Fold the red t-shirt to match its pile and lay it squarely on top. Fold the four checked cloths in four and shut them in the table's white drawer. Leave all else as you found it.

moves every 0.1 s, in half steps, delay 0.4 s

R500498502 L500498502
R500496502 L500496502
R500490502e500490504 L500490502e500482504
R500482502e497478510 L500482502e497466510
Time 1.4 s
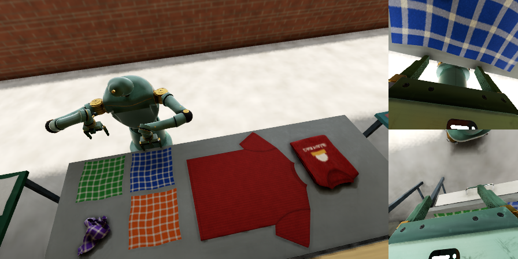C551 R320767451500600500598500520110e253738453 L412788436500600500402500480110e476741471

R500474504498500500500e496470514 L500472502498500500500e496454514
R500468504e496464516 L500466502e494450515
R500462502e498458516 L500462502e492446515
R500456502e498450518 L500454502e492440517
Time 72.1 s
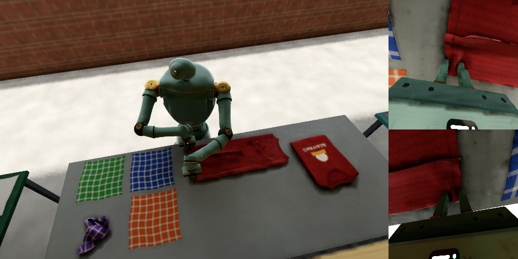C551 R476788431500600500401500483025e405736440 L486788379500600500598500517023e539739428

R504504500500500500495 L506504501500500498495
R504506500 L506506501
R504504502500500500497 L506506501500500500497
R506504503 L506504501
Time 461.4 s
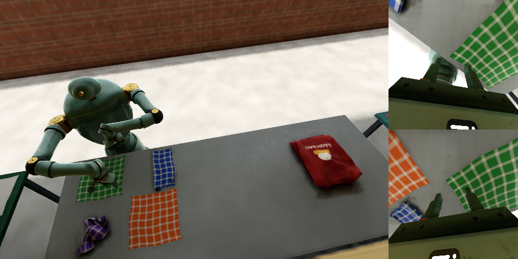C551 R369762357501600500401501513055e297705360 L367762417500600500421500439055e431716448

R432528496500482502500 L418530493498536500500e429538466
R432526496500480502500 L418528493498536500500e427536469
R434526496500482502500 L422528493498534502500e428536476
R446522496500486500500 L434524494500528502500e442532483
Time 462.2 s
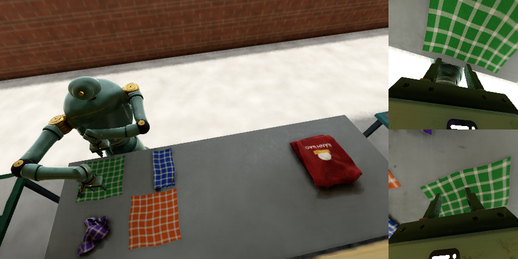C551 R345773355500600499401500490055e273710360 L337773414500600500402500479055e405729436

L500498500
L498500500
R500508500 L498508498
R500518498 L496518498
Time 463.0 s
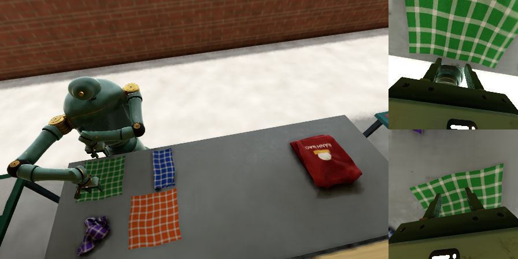C551 R341776354500600499401500486055e271711360 L333776413500600500401500486055e401732435

R499532494 L493534493
R498522496 L494522495
R498512498 L496510500
R500504500
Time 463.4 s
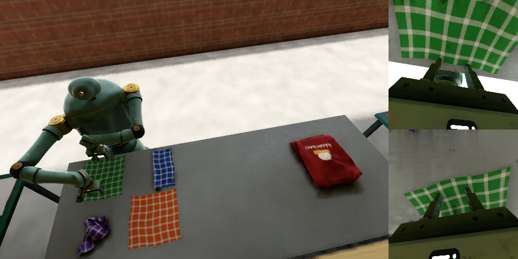C551 R341784352500600501401500486055e271715360 L331784411500600500401500486055e399739436

L500500500
hold
hold
R500500500 L500500502
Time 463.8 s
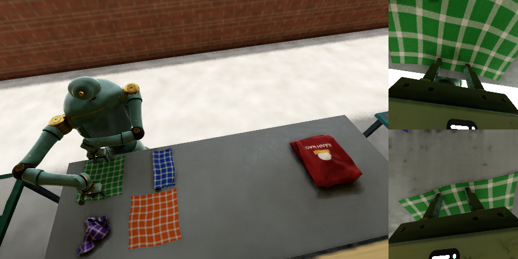C551 R341788351500600500401500486056e272717360 L330788410500600500401500486055e398741437

R500502500 L500502502
R500504502 L500504502
R500506502500500500490 L500504500500500500494
R500506502500500500490
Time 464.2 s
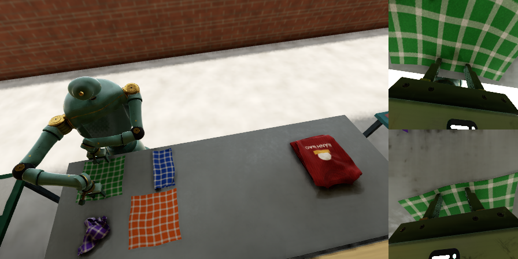C551 R341788351500600500401500486055e272717360 L330788410500600500401500486055e398742437

L500502500500500500491
R498504502500500502504 L500502500500500500490
R498504502502500502497 L500502500500500500495
L500504500500500500504
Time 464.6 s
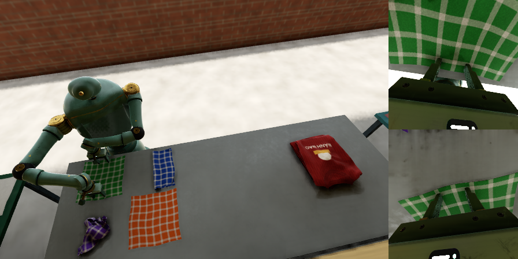C551 R341788351501600500401501486045e272717360 L330789410500600500401500486049e398742437

R498506500
hold
L500502500
R498504500
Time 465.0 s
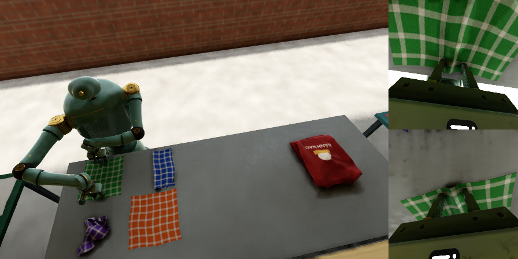C551 R341788351500600500401500486043e272717360 L330789410500600500401500486043e398742437

L500504500
hold
hold
L500502500
R498506500
L500504500
hold
R498504500
hold
R498506500
L500502500
hold
R498504500 L500504500
hold
hold
R498506500
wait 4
R498504500
L500502500
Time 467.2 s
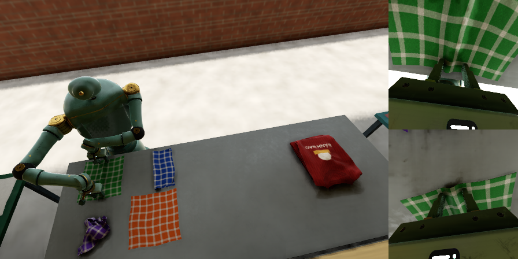C551 R341788351500600501401500486043e272717360 L330789410500600500401500486043e398742437

R498506500
L500504500
hold
hold
hold
hold
R498504500
hold
R498506500
hold
L500502500
hold
L500504500
R498504500
hold
R498506500
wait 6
R498504500500500502492 L500504500500500500490
L500504500500500500490
R500506502500500500490 L500502500500500500494
L500504500500500500503
R498506502500500500510
hold
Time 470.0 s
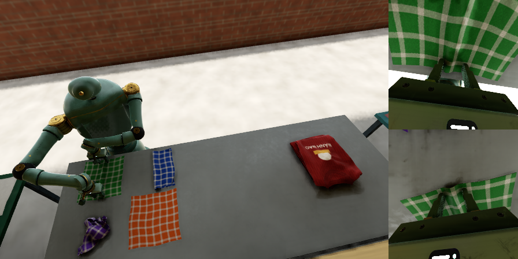C551 R341788351500600500401500486035e272717360 L330789410500600500401500486033e398742437

R498504500
hold
R498506500502500502490 L500502500500500500492
R498506500500500502490
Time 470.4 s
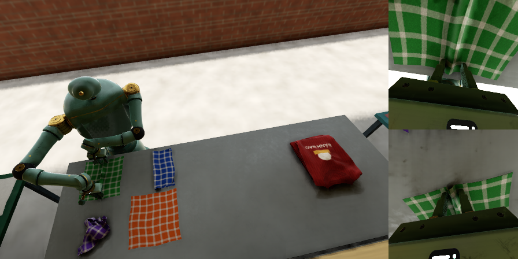C551 R341788351501600500401501486037e272717360 L330789410500600500401500486036e398742437

L500504500
R498506502500500500504
R498504502502500500497 L500504500500498500495
hold
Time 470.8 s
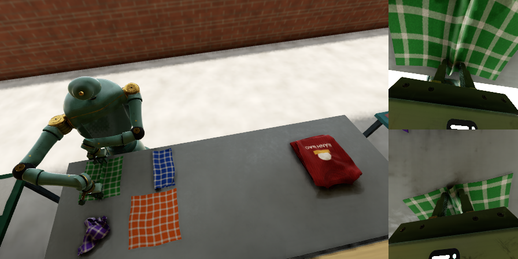C551 R341788351500600500401500486027e272717360 L330789410500600500401500486028e398742437

R500506500
hold
R498506500500500502492 L500502502500500500493
hold
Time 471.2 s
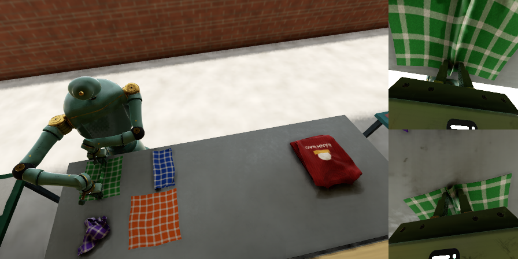C551 R341788351500600500401500486024e272717360 L330789410500600500401500485024e398742437

R498504502500500500495 L500504500500500500494
L500504500
R500506500500500500496 L500504500500500500497
hold
R498504500502500502495 L500504500500500500495
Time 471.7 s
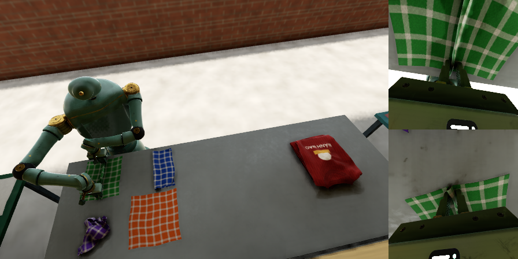C551 R341788351500600500401500486012e272717360 L330789411500600500401500485011e398742437

hold
R498506500
hold
L500502500
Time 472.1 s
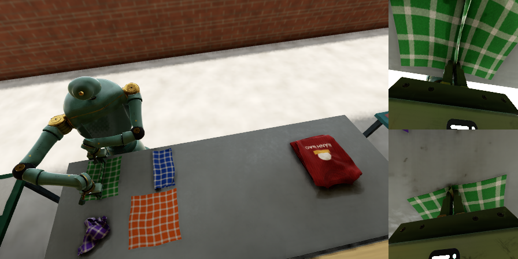C551 R341788351500600500401500486003e272717360 L330789410500600500401500485003e398742437

hold
L500504500
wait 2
R498494500500500500500 L500492500
R498482500 L500478500498500500500
R500462500 L500460502
R500448502498500500500 L500446502
R500442502498500504500 L500440502500500502500e505460491
